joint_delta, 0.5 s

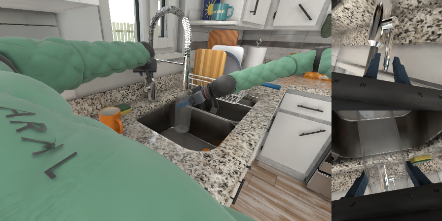R joints 97 69 -108 130 29 -51 75, 742 -290 60, 81 17 -56, -21 98 0, 81. L joints 96 12 -94 80 62 -40 42, 966 -245 170, 61 -55 -57, 67 74 0, 29. Torso joints 628. Camera 361 278 365, 58 -67 -46, -75 -66 2

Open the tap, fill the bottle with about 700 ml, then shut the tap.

R500498501500501498501478 L501500501501500499501500
